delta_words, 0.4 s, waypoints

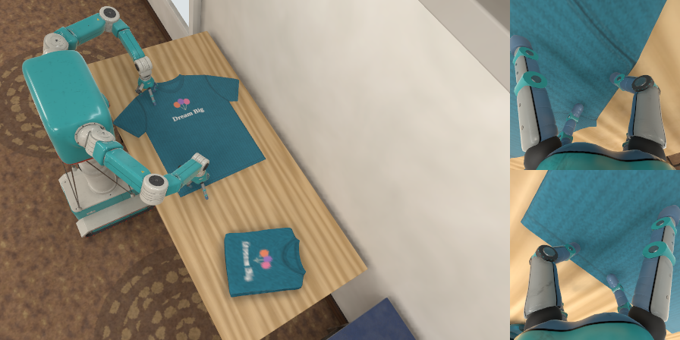R -9 1671 781, 0 100 0, 86 0 51, 60, tips 0 -37 123, 95 0 110, 0 36 123, -95 0 110. L -319 1670 1305, 1 100 -1, -86 0 -51, 59, tips 0 37 123, 95 0 110, 0 -36 123, -95 0 110. Base. Camera 1691, 15 88 46, 99 -16 0

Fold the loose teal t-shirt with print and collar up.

R down 9 away 1 tipaway 0 open 1t500500500i502500498m500501500r498500498 L down 10 tipaway 0 open 1t500500500i502500499m500500500r498500499 B500500500
